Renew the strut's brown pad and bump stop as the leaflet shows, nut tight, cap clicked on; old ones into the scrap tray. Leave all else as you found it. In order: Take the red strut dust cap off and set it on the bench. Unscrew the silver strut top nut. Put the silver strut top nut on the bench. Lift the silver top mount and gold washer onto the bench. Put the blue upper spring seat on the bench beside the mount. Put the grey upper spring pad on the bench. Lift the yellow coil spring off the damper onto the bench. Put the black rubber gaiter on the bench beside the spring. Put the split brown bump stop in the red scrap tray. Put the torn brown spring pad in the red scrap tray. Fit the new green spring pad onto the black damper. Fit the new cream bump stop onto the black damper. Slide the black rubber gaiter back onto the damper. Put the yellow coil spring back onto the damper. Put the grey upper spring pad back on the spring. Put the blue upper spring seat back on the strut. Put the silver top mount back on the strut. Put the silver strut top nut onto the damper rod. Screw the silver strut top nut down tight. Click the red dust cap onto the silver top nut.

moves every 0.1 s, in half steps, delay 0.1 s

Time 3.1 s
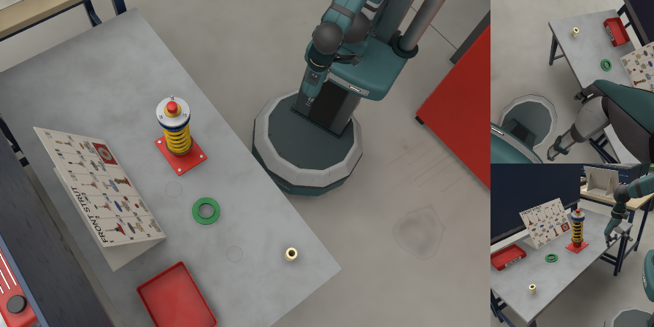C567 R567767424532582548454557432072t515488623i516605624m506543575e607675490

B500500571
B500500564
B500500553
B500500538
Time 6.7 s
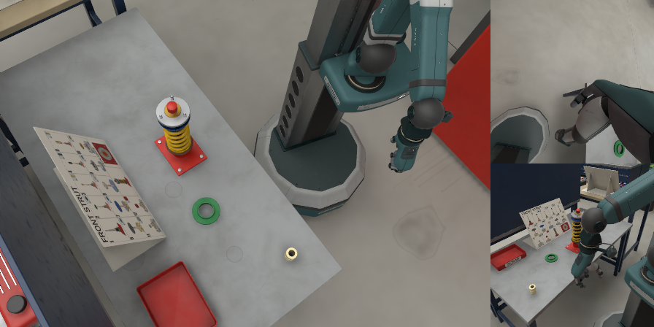C567 R614765367501587549498549413031t515515624i515578625m506544574e612673449

R398494436488526502500t499494501i499506501m500500502
R393494441486526503500m500500501
R388494448486526503500
R386494457489526504500
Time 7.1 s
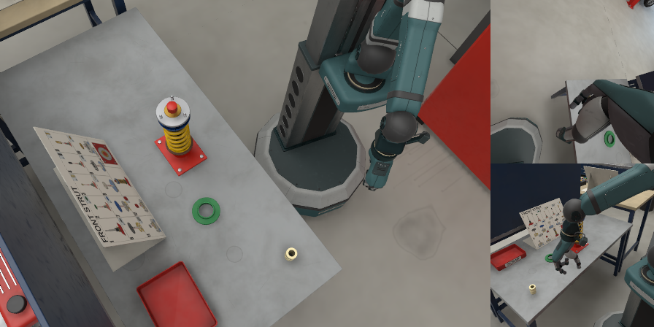C567 R595764353509591541480542411030t515515625i515577625m506543574e610674439

R384492467489524504500
R379492476489524504500
R379492486491524504500
R377492495491526506500
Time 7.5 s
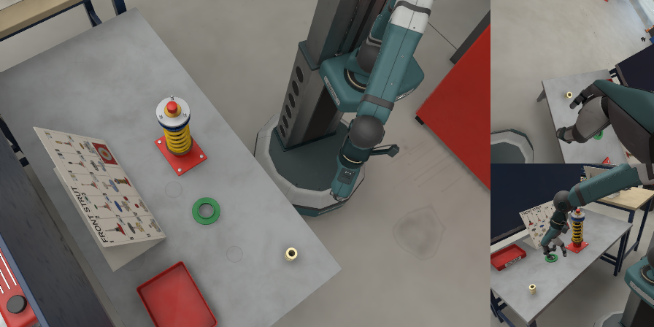C567 R573763345514594532463535414030t515515625i515578626m506543574e605675432

R376492501491526506500
R378492509491524506500
R379492519491524506500
R381492527491524508500
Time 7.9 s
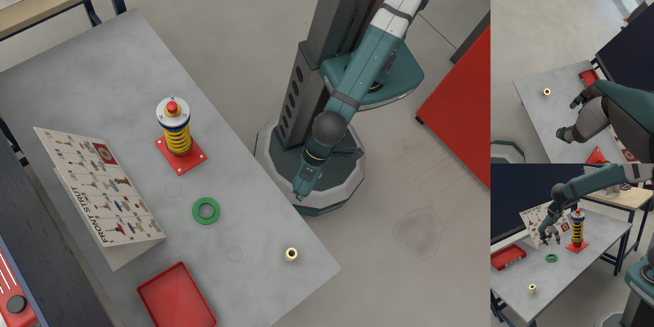C567 R549761344516596524447529420030t515515625i515578626m506543574e599677428

R382490535491524508500
R384490543493524507500
R387490550493524507500
R393492557493522507500
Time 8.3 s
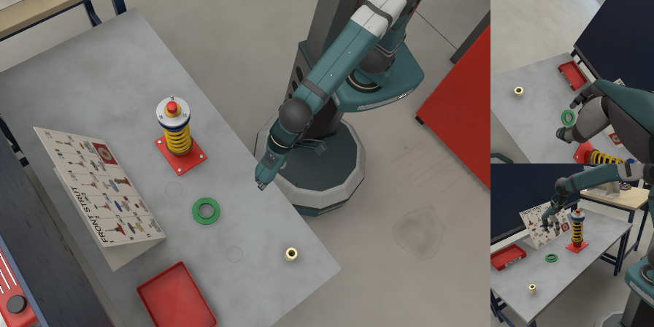C567 R526760350515598516433522429030t515515625i515578626m506543574e593678427

R396492565495522507500
R400490572495524507500
R402490576495524507500
R408490581496522509500
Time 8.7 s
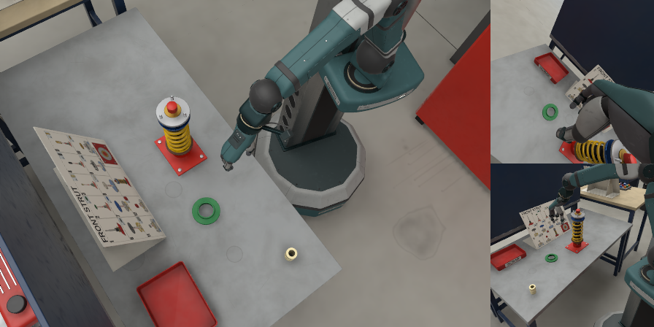C567 R505758361513599510421516441030t515515625i515578626m506543574e587679429

R410490584496522509500
R415488588496522509500
R419488589498522509500
R422488592498522509500
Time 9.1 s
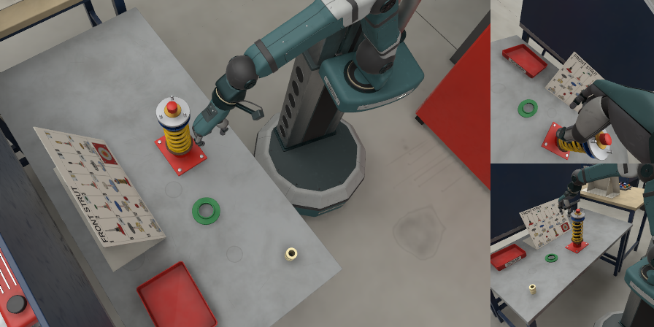C567 R487756377509599504412510454030t515515625i515578626m506543574e582680432

R425488596498522509500
R429486597498522509500
R438486599498520509500
R445488596500520508500
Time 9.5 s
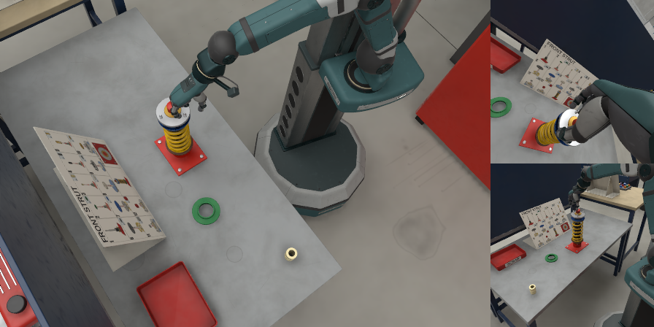C567 R472753395504600501405505468030t515515625i515578626m506543574e578681436

R460490577499516506500
R474492554501510504500
R487496529500504502500
R496498511
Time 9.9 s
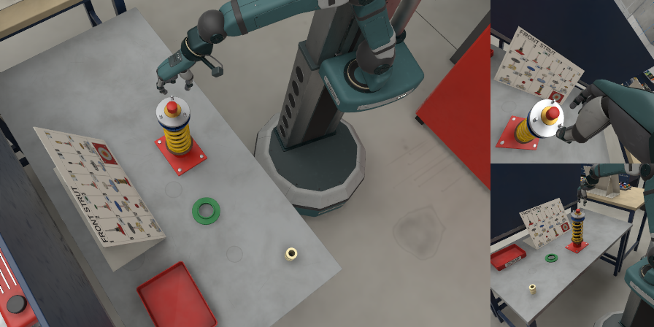C567 R463751410501600500402500478030t515515625i515578626m506543574e575682439

hold
hold
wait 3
B500500502
B500500505
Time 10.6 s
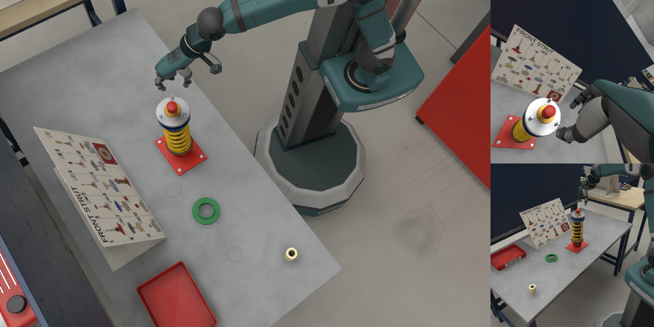C567 R463751412500600500402500479030t515515625i515578626m506543574e575682440

B500500506
hold
hold
hold
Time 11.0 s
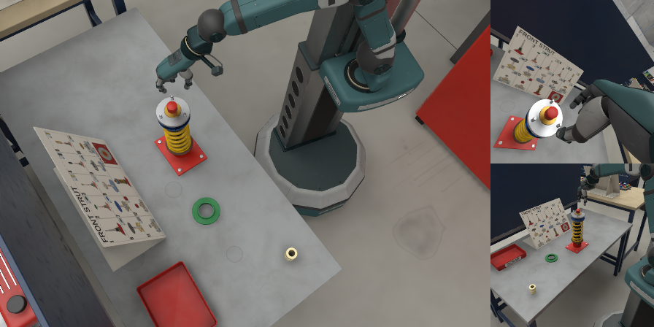C567 R463751410500600500402500478030t515515625i515578626m506543574e575682439

R495510493
R489522484500498500500
R483540475500496500500
R481552473500496500500
R488552480
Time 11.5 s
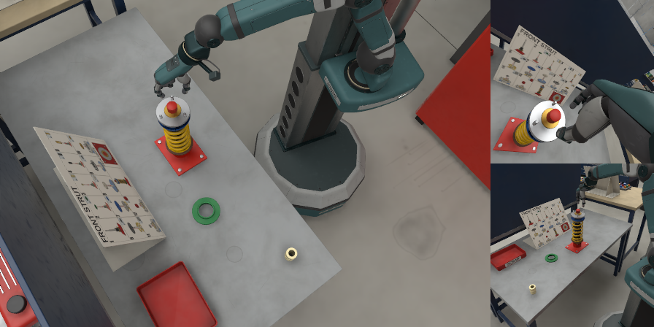C567 R461755407500600500403500476030t515515625i515578626m506543574e572684438

R494546491
R500536498
R500528500
R500516498
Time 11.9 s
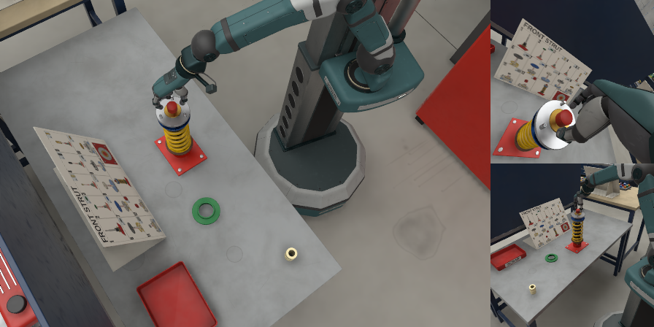C567 R459765405500600500403500476030t515515625i515578626m506543574e568686437

hold
hold
R502500502t500506500i500495500
hold
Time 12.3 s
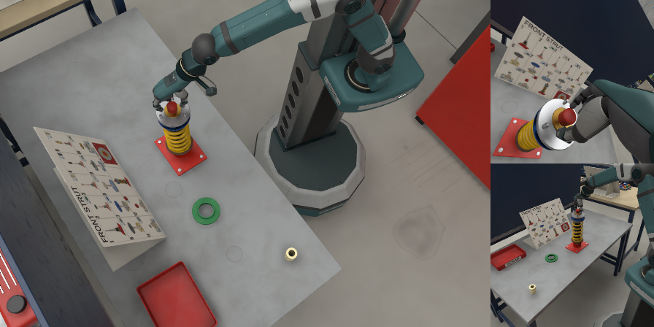C567 R459767405500600500403500475030t515516625i515577626m506543574e568687436

R500500500t500506500i500495500
Rt500506500i500494500
Rt500505500
Rt500505500i500494500
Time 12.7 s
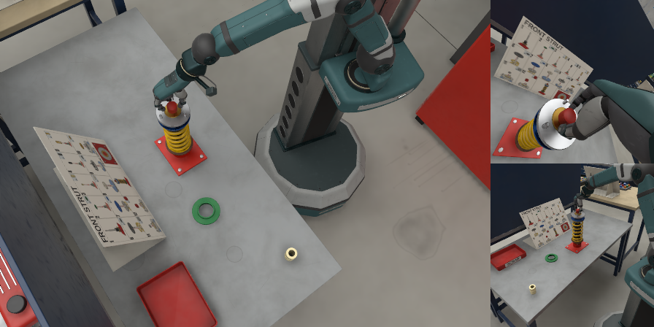C567 R459767405500600500403500476019t515523625i515571626m506543574e568687436

Ri500494500
Rt500500499i500494500
Rt501508498i501493498
Rt502522493i503481493m500500497
Rt503534487i505470486
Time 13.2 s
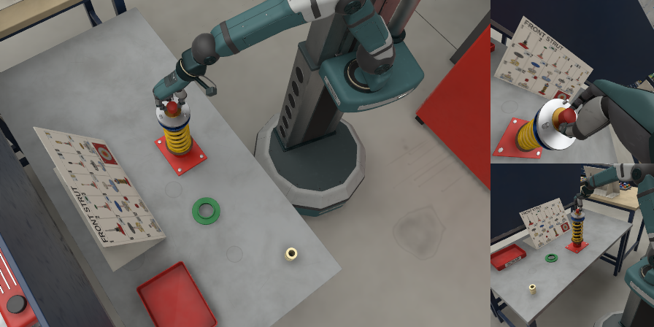C567 R459767405500600500403500476014t515525624i515566626m506543574e568687436

Rt504537485i506467485m500500497
Rm500500497
Rm500500497
Rm500500497
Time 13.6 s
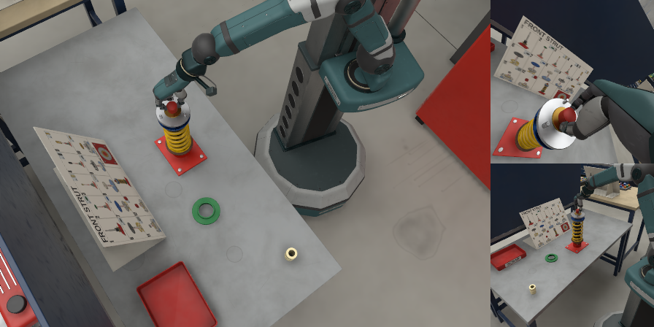C567 R459767405500600500403500476012t514527624i515564625m506544570e568687436

Ri506468485m500500497
hold
R500498500m500500497
R500490500
R500482498m500500497
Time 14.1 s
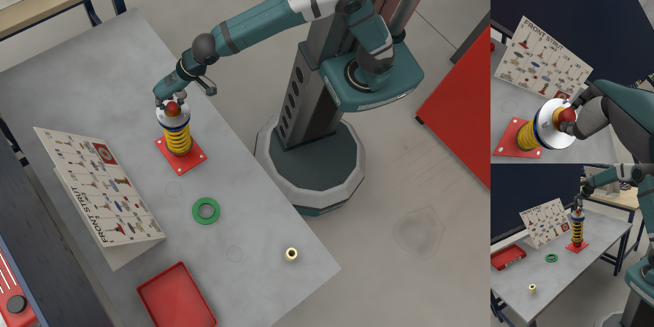C567 R459767405500600500403500476012t515527624i516565625m506544566e568687436

R500472498
R502472500
R500470500t505535485m500501499
R502468502
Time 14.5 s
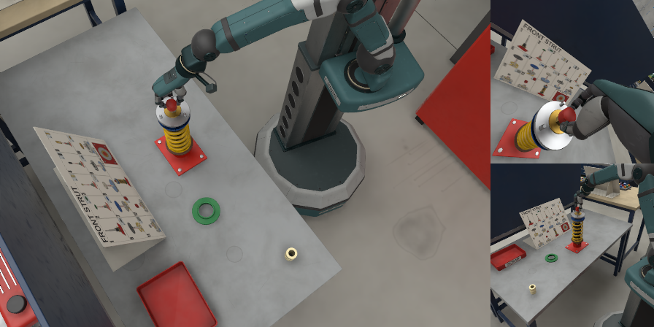C567 R459763405500600500403500476012t514527624i516565625m507544563e569686437

R509458504
R518452509
R536472520
R555502530500502500500
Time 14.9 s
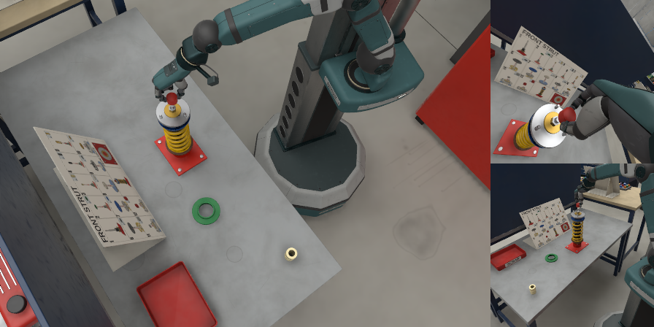C567 R461755406500600500403500476012t515528624i516565625m507545563e572684438

R571534541500504500500
R578554546500506500500
R576566548500506498500
R564572549500506498500
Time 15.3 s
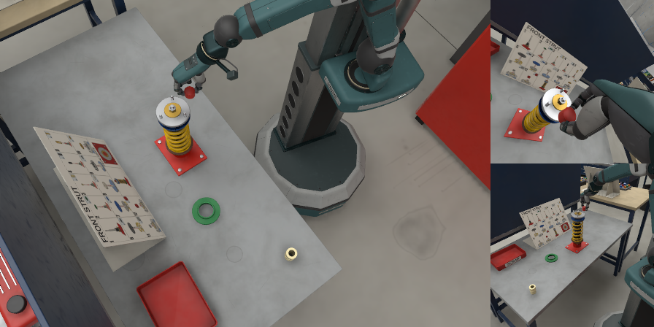C567 R474760413499600500402499478012t515528624i516565625m507545563e584678441

R540576541500506498500
R517580535500506500500
R503594528500506500500
R500608522
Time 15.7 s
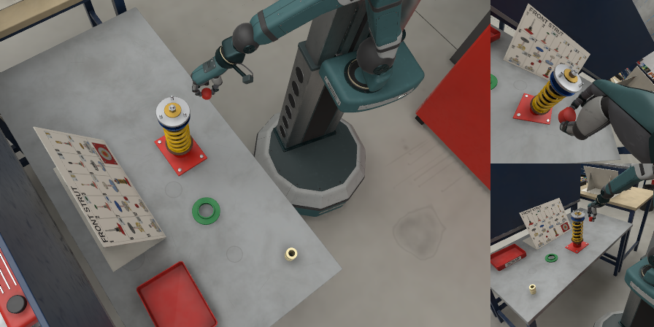C567 R484775421500600500401500483012t515528624i516565625m507545563e586677443

R499616516500502500500
R498616513500502500500
R500618510500502500500
R500616508
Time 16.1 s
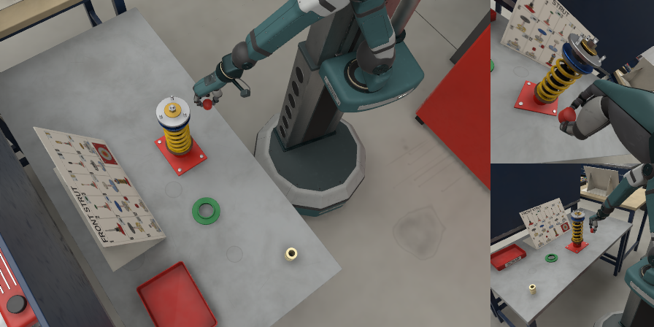C567 R484798425500600500401500485012t515528624i516565625m507545563e573683442

R499616506
R501616504
R500610502
R500596502
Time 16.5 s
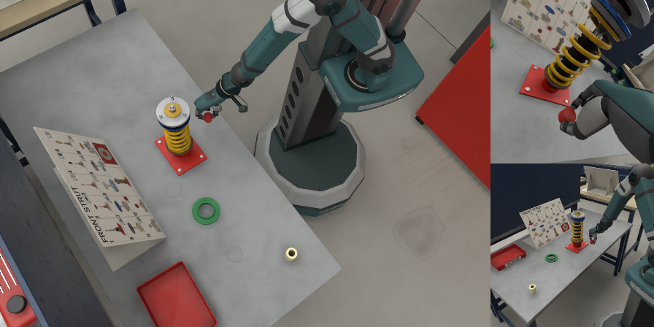C567 R484822426500600500401500486012t515528624i516565625m507545563e557694440

R500570500t506535486
R500546500
R500522500
hold
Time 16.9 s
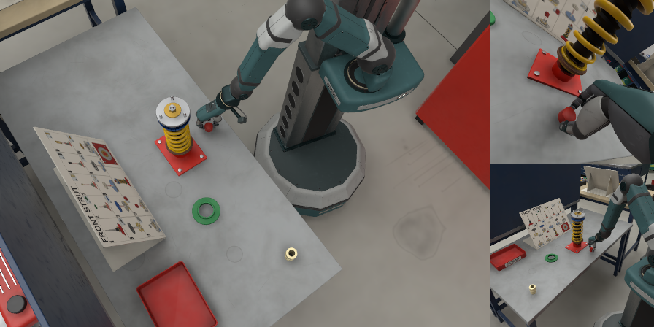C567 R484838426500600500401500486012t516528624i516565625m507545563e547705439

hold
hold
Rt502519494i502482494
Rt499500500i500499500
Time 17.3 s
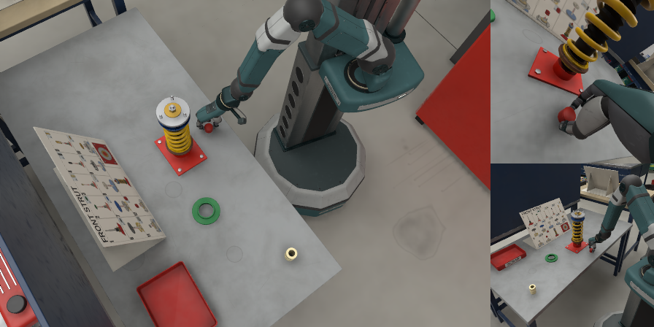C567 R484839426500600500401500486012t516528624i516565625m507545563e546705439

Rt500498500i500502500
Rt500496500i501504500
Rt500490500i500510500m500499503
Rt500488500i500513500m500499506
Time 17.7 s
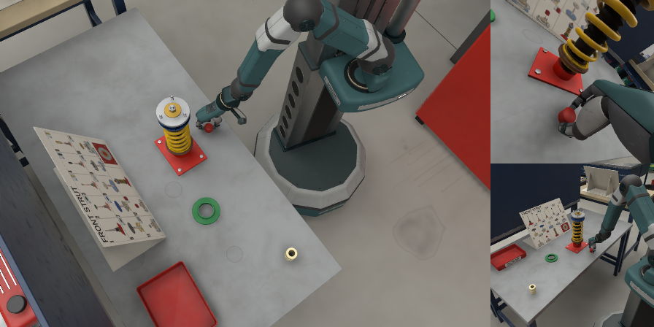C567 R484839426500600500401500486018t516524624i516569625m507545563e546705439

Rt499493500i499507500
Rm500500506
Rt500501500m500500506
Rt500501500
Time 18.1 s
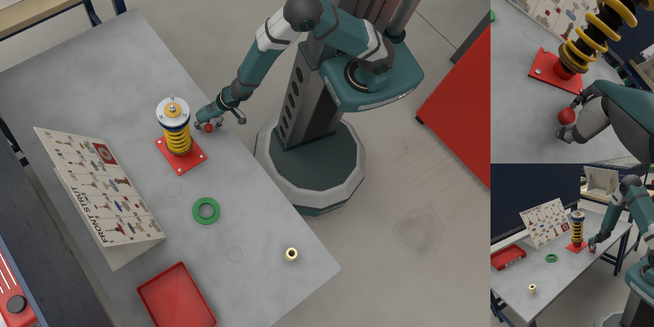C567 R484839426500600500401500486030t515515624i515578625m507543570e546705439

R500490500t500501500
R500474500
R502446500m500500501
R502416500500498500500
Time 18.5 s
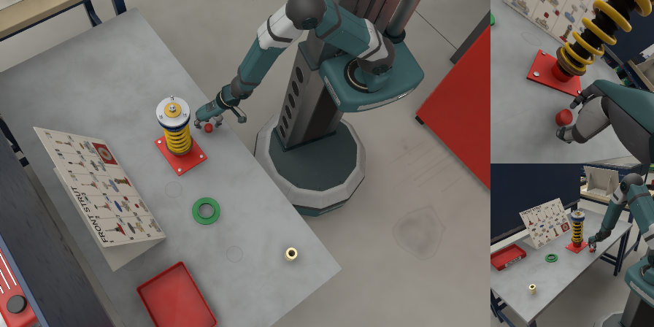C567 R484836426500600500401500486029t515516624i515578625m506543574e547704439

R506394499503494504500t500505500i500495500
R511384496507488507500
R519388492512482510500t500505500i500495500
R522398488515476513500t499500500i500499500
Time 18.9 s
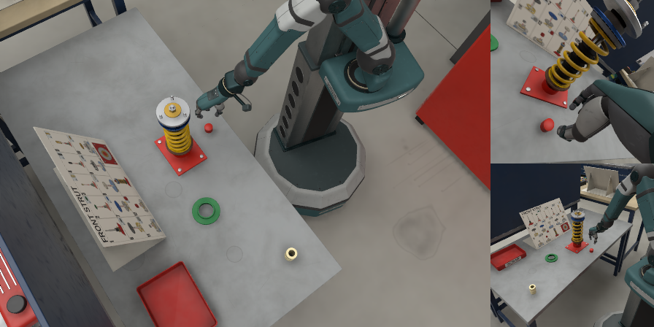C567 R485814426496600503402497480023t515520624i515573625m507543574e561690440

R524414487517472515500t500509498i501491498m500500499
R526430487519470517500t500502500i500498500m499500500
R524440487519470517500t501509498i501491498m500500499
R519444484520472519500t500498501i500502501m500500501
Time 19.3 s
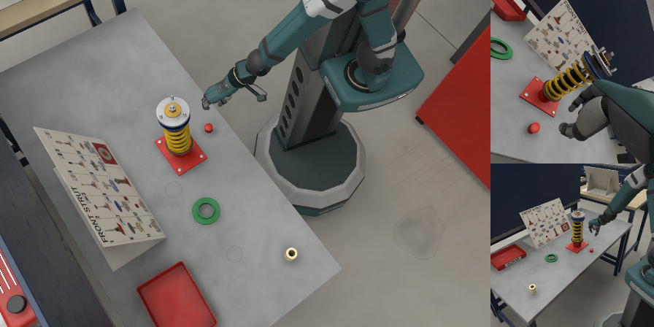C567 R490797424482597514409489460016t515525624i515569625m506543574e578681442

R511446484520472519500
R505446483520472519500
R496446480522474518500
R488446478522474520500
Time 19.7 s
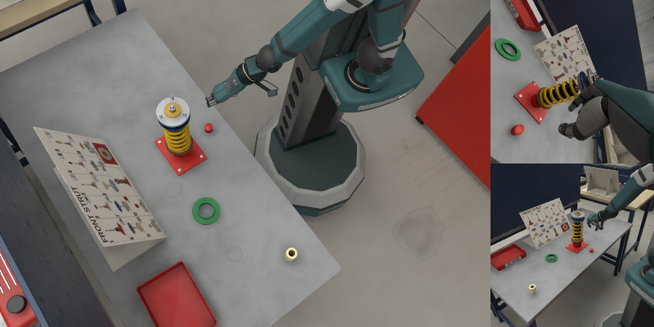C567 R491785421466591523421485441018t515524625i516570625m506543575e589677443

R479446476522474520500
R470446473522476520500
R462444473522476520500
R454444470523478522500
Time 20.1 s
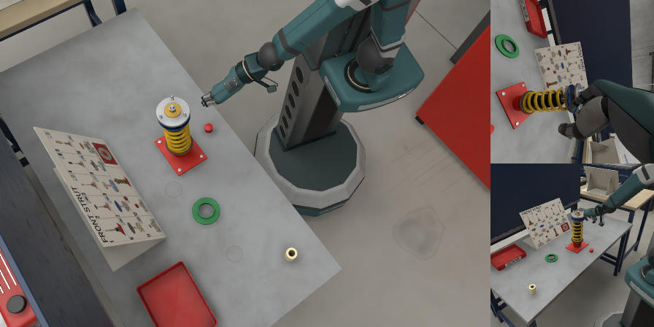C567 R486773416449581529435485425018t515523625i516570625m506543575e594675443

R445446468523478524500
R438446465523478524500
R434448466523480524500
R434452466523482524500
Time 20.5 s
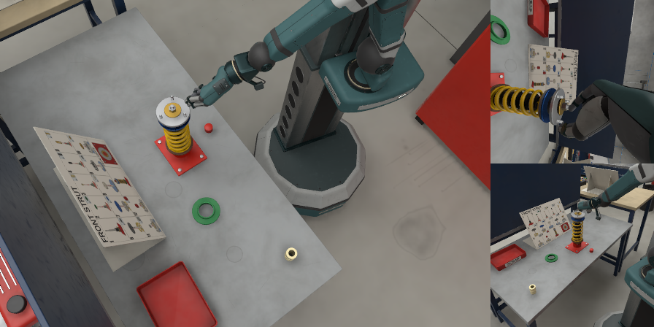C567 R473761410432566532450490414018t515523625i516570625m506543575e591676441

R443474470520484521500
R457506476518488517500
R473532485510492512500
R486542492
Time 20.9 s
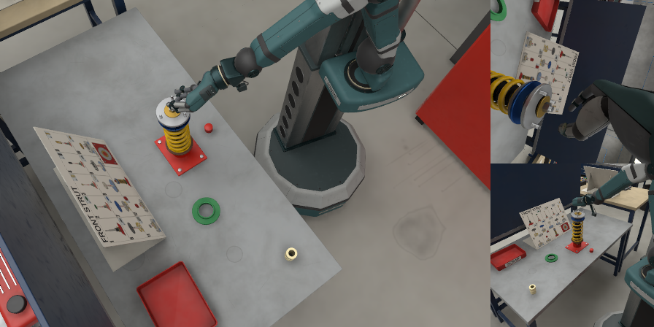C567 R462758405421552533460496409018t515523625i516570625m506543575e584679438

R495534497
R500518500500500500500
R502504500
hold
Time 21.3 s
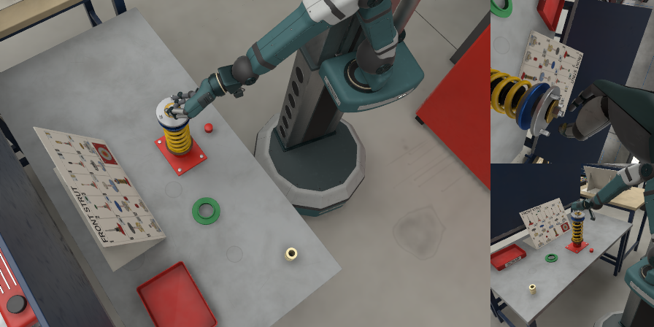C567 R461763404420550533460496408018t515523625i516570625m506543575e579681437

hold
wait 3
R500512500
R500524498
R500530498
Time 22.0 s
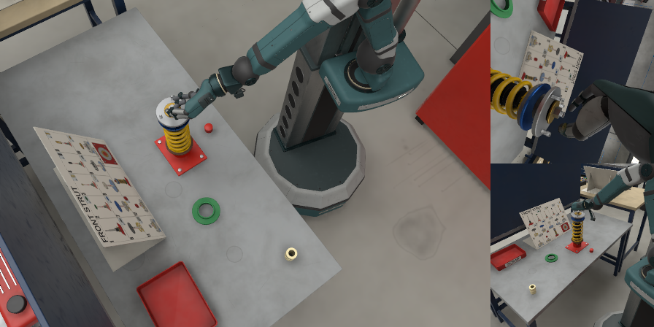C567 R461765404420550532461496408018t515523625i516570625m506543575e578681437

R500528498
R500518500
hold
hold
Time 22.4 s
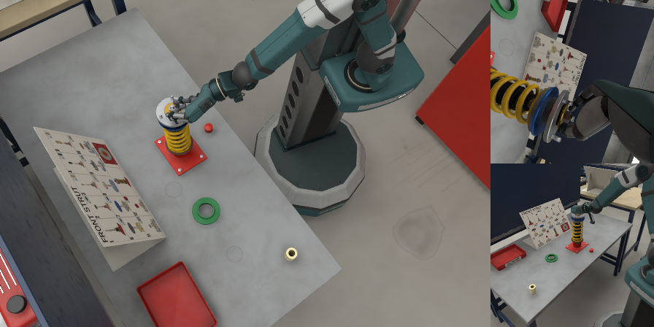C567 R461769404420550532461496408018t515523625i516570625m506543575e575683436

hold
Rt500506500i499495500
hold
Ri500495500
Ri501494500
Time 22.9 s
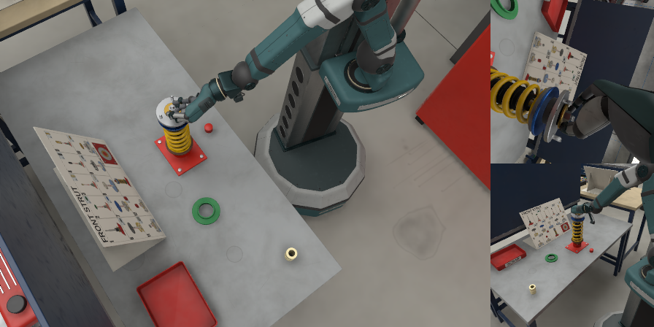C567 R461769404420550532461496408013t514527625i515567626m506543575e575683436

Rt501500500i501494500
Ri500494500
Rt501506498i500495498m500500499
Rt503522493i503481492m500500497
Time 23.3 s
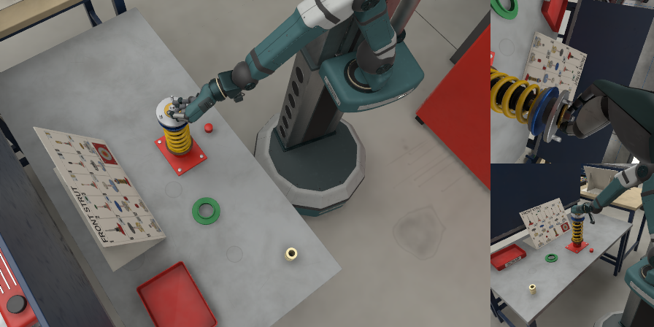C567 R461769404420550532461496408010t514527625i515561626m506543575e575683436

Rt505536484i507467482
Rt507544475i510458472m500500497
Rt507543476m500500497
Rm500500497
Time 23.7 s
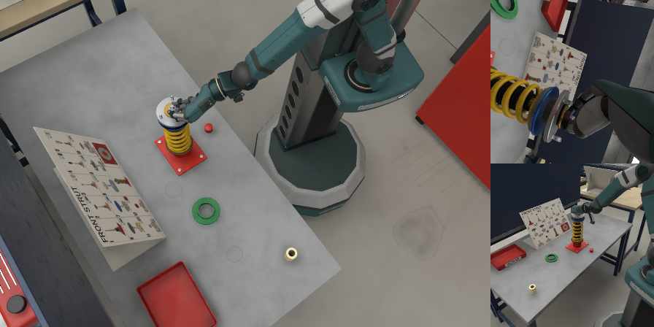C567 R460769404420550532461496408004t515533623i516559625m506544571e575683435

Rm500500497
Rm500500497
hold
Rm500500497 B495500504
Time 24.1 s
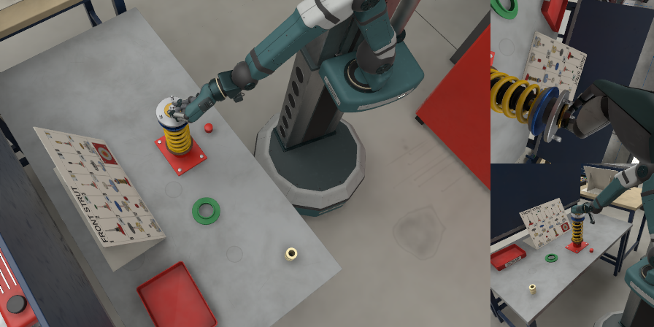C567 R461769404420550532461496408004t515533623i516560625m507544568e575683435

B483500516
Rm500500497 B469499529
R500500500500498500500 B461499537
B465499532
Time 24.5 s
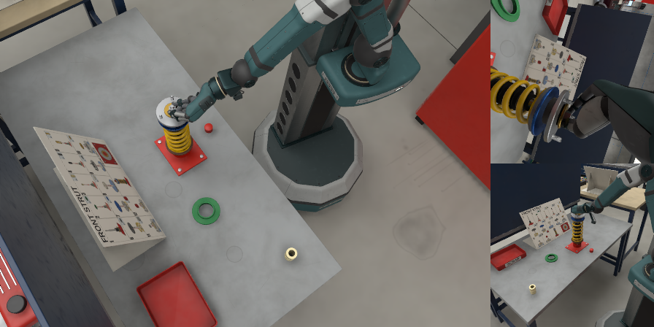C567 R461769404418550528466496406004t515533623i516560625m507544565e574683440

Rm500501498 B479500520
B487500512
R503500495 B481500517
R501500496 B467499529
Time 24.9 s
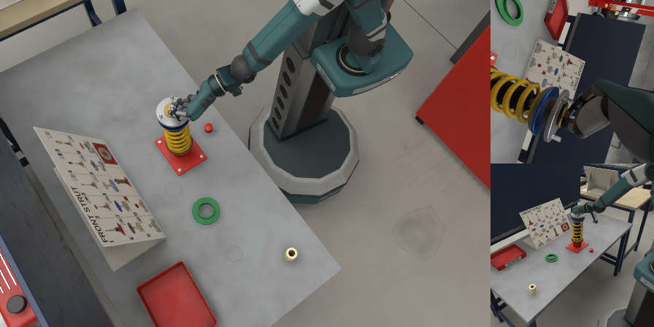C567 R461769404417550524471497404004t515533623i516560625m507545563e571683448

R502500498 B461499536
B467499530
Rt505538478i511455470 B481499517
R503500493 B487500512
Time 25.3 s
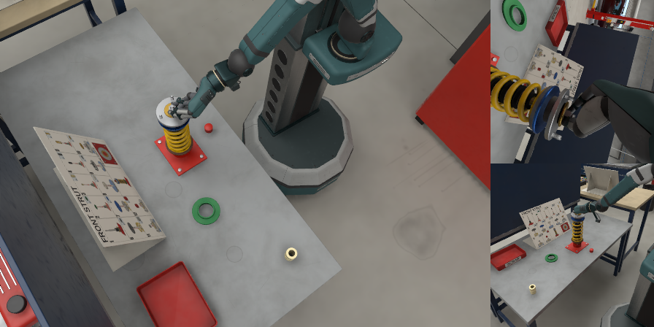C567 R461769405415550516480497402003t516536622i515562625m507545562e567682457

B479499518
R503500493 B466499531
B461499535
R504500491500498500500t504537479 B468499528
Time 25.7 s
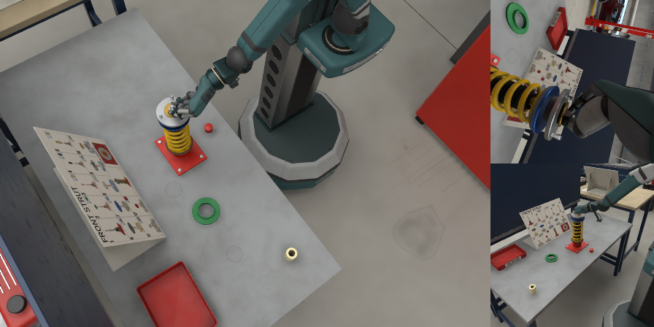C567 R461769405414550511486497401003t516536622i515563625m507545562e564683463

R502500491 B484499515
R503500493
Rt503535481i511453469
hold
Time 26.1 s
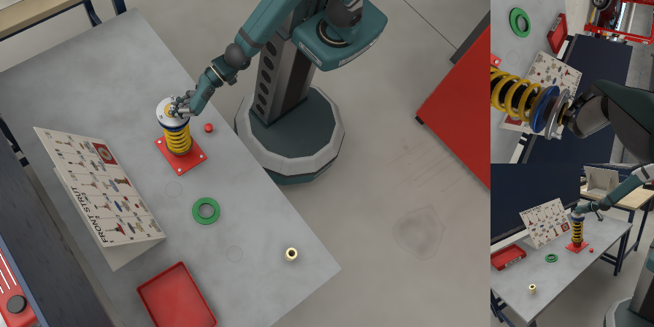C567 R461769405414550508489497401003t516536622i515563625m507545562e561682469

hold
hold
R500500500500500500500 B496500504
B483500515
